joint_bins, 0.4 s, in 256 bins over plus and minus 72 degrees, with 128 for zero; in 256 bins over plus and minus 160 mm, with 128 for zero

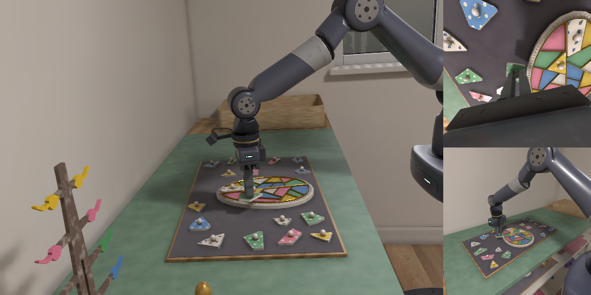R joints -13 59 60 0 61 4, 623 129 74, 0 0 -100, 15 -99 0, 11. Torso joints 478. Base. Camera 582 1128 484, 10 -95 -28, -99 -8 -8

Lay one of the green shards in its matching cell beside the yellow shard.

134 128 128 128 129 55 0 128 128 128 128
